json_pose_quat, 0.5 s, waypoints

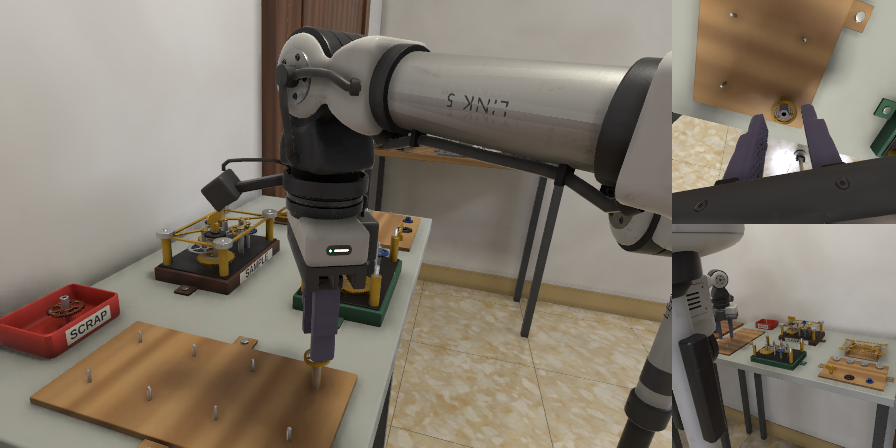R 571 193 70, 0 0 -100, 50 -87 0, 33. Base. Camera 470 513 294, 25 -91 -33, -96 -29 6
{"arm": {"position": [0.571, 0.193, 0.070], "rotation": [0.001, 0.966, 0.259, 0.001], "gripper": 0.033}, "base": [0.000, 0.000, 0.000]}

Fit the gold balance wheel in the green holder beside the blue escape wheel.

{"arm": {"position": [0.571, 0.192, 0.049], "rotation": [-0.001, 0.966, 0.257, 0.002]}}
